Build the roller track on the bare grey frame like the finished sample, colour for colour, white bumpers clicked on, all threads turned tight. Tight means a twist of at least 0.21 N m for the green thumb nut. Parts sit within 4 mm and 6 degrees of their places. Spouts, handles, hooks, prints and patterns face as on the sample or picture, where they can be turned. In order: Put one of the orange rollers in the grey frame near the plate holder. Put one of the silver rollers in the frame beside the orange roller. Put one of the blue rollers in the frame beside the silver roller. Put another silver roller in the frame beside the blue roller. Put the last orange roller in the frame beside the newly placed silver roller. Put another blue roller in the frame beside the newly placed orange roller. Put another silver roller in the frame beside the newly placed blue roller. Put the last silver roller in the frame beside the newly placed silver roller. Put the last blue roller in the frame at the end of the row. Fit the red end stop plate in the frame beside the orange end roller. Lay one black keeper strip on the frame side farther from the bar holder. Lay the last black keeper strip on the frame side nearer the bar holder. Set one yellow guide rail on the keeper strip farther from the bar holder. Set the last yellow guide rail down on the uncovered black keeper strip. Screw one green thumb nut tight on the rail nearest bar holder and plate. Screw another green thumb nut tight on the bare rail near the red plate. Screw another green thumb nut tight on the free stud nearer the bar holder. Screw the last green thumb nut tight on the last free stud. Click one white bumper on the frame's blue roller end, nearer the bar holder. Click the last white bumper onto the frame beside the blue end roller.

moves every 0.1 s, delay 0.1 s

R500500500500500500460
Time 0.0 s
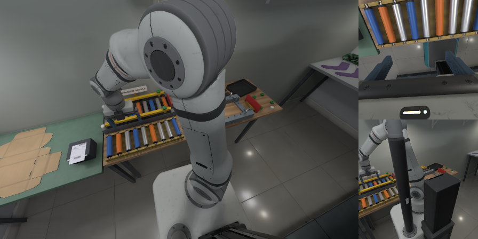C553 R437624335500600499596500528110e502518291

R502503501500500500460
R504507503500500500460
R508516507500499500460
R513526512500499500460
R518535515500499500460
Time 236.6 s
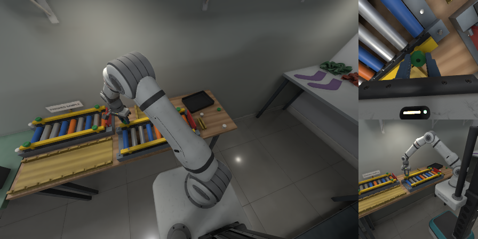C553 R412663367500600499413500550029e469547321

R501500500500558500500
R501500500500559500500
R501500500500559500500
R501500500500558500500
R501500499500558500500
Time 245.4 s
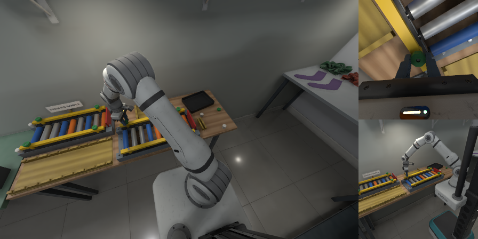C553 R412663366500600499471499404029e468547321

R500500500500519500510
R501500500500507500508
hold
R500500500
R499500500500496500500
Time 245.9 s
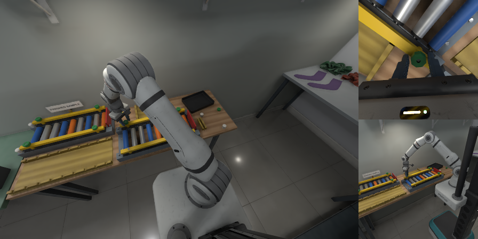C553 R412663367500600499454499411037e468547321

R500500500500476500500
R500499500500455500500
R500499500500445500500
R500499499500443500500
R500500499500442500500
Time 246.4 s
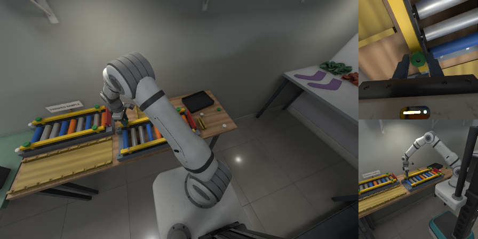C553 R412663366500600499527499404037e468547321

R500500500500442501500
R500500500500443500500
R500500500500443500500
R500500500500442500500
R500500500500442500500
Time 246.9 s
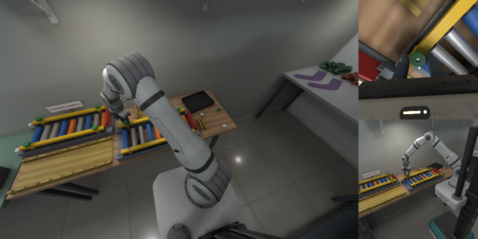C553 R412663366500600499597500475037e468547321

R500500500500442500500
R500499500500443500500
R500499500500443500500
R501499500500442500500
R500500500500442500500
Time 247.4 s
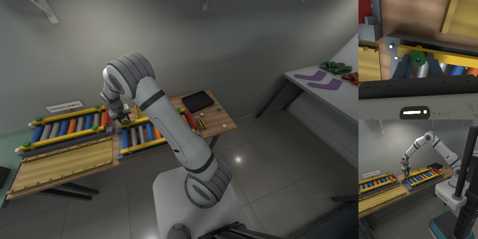C553 R412663366500600499570501571037e468547321

R500500500501442500500
R500500500501443500500
R500500499500443500500
R500500500500442500500
R500500500500442500500
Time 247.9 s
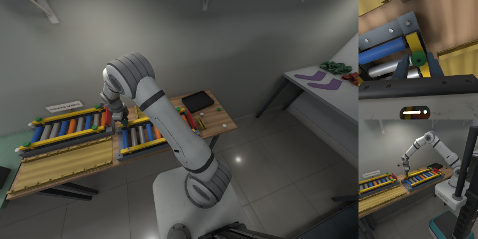C553 R412663366500600499474501596037e468547321

R500499500500442500500
R500500500500443500500
R500500500500443500500
R501500500501442500500
R500499500501442500500
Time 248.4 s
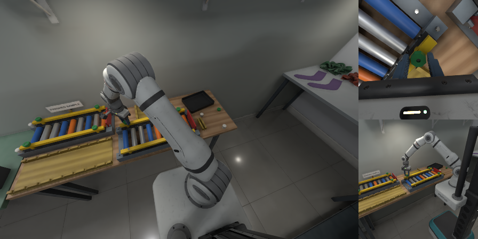C553 R412663366500600499403500525037e468547321

R500499500500446500485
R500500500500462500500
R500500500500481500500
R500500499500493500500
hold
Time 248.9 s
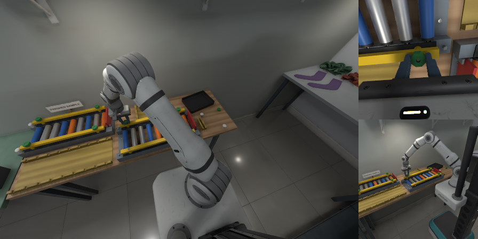C553 R412663367500600500405500469029e468547321

hold
hold
R501500500500501500490
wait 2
R501500500500523500500
R501500500500546500500
R501500500500557500500
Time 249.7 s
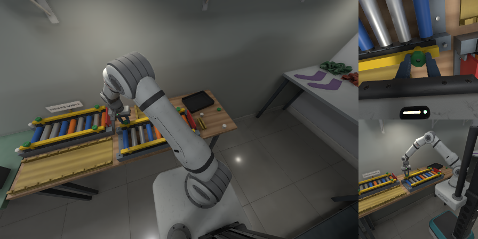C553 R412663367500600500400500499029e468547321

R501500500500559500500
R501500500500559500500
R501500500500558501500
R501500500500558501500
R501500500500559500500
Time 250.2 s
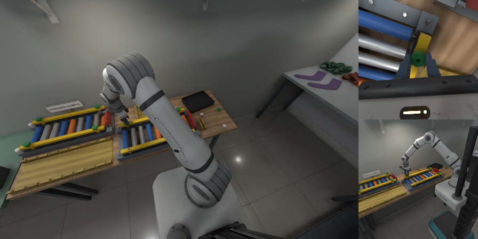C553 R412663367500600500449501586029e468547321

R501500500500559500500
R501500500500558500500
R501500499500558500500
R501500499500558501500
R501500499500558501500
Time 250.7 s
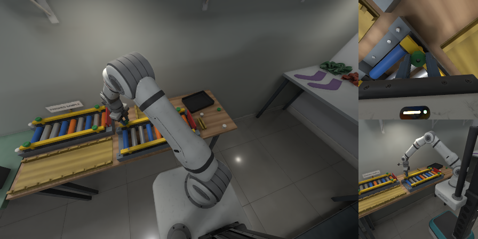C553 R412663366500600500550500587029e468547321

R501500499500558500500
R501500499500558500500
R501500499500558501500
R501500499500558501500
R501500499500558501500
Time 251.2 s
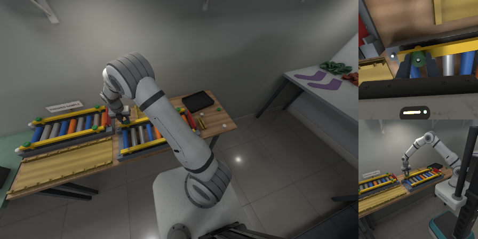C553 R412663367501600500600499501029e468548321

R501500499500558501500
R501500499500558501500
R501500499500559501500
R501500499500559501500
R501500499500558501500
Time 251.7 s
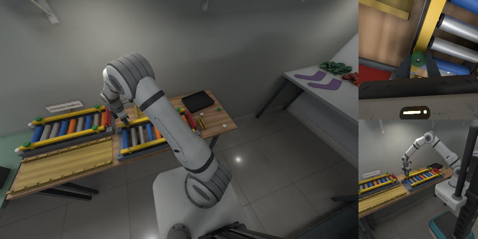C553 R412663367500600499550499413029e468548321

R501500499500558501500
R500500499500558500500
R501500499500555500500
R501500499500538500500
R501500500500519500510
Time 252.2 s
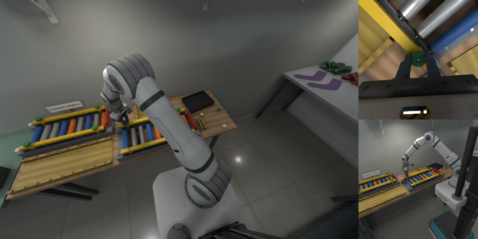C553 R412663366500600499460499408029e468547321

R501500500500506500508
R500499500
hold
R499499500500496500500
R500500500500477500500
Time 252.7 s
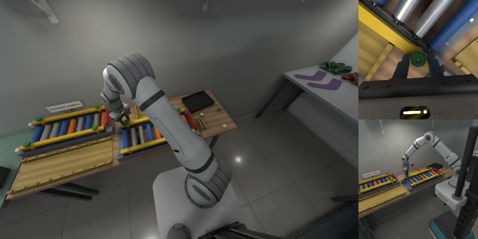C553 R412663367500600499457499410037e468548321

R500500500500456500500
R500500499500445500500
R500500499500443500500
R500500500500442500500
R500499500500442500500
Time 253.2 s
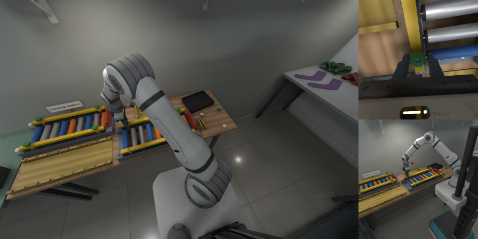C553 R412663366500600499546499411037e468548321

R500499500500442500500
R500500500500443500500
R500500500500443500500
R501500500500442500500
R501500500500442500500
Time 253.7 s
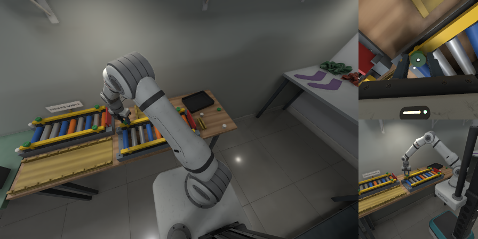C553 R412663366500600499600500496037e468547321

R500500500500442500500
R500500500500443500500
R500499500500443500500
R500499500500442500500
R500500500500442500500
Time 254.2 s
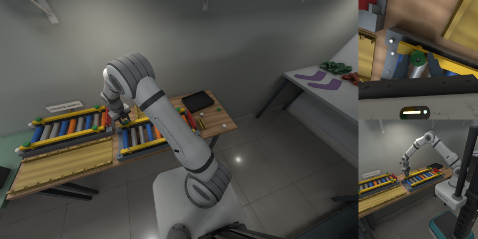C553 R412663367500600499554501584037e468547321

R500500500500442500500
R500500500500443500500
R500500500501443500500
R500500500501442500500
R500499499500442500500
